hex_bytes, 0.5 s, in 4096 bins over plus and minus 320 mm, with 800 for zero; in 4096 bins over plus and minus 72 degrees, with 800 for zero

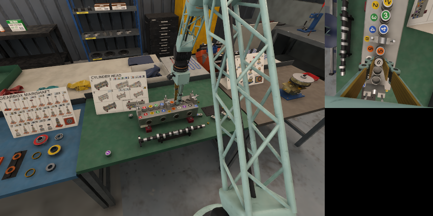R 108 658 791, 0 100 0, -28 0 96, 30. Base. Head -16 43. Camera 1621, 0 68 73, 100 0 0

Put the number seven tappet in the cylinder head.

8008007BD800800800B9A800800800800800
